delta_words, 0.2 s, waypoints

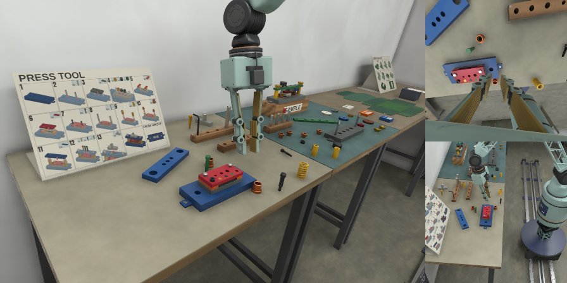R 137 329 709, 15 96 -22, 90 -4 43, 29. Base. Camera 1292, 4 42 91, 99 -10 0

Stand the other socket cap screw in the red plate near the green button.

R right 39 down 9 away 50 tipnear 5 ccw 4 tipright 4 close 1 B500500500
